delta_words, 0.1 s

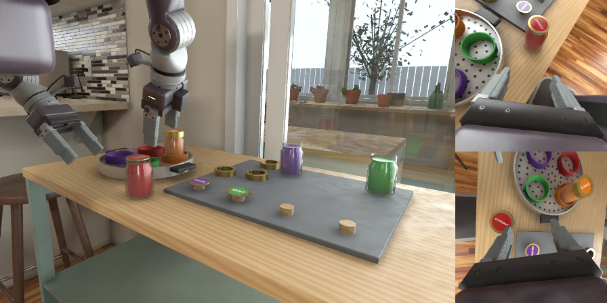R -146 104 672, -21 87 45, 37 -36 86, 74. L -321 156 669, 67 72 -16, -22 -1 -98, 79. Base. Camera 245, 0 22 98, 100 -2 0

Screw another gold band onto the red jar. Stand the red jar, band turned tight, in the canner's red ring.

R right 26 away 20 ccw 22 tipright 13 L right 15 down 8 near 3 tipnear 1 tipright 6 B500500500
